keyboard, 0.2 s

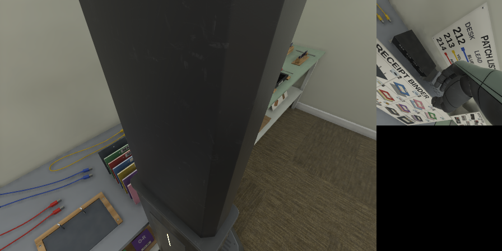R -9 429 914, 49 86 10, -67 30 68, 26, tips 20 34 149, 31 79 150, 8 79 150, -13 48 80. Base. Camera 1552, 0 67 74, 100 0 0

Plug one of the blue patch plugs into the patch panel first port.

> a5 f17 w2 q1 l1
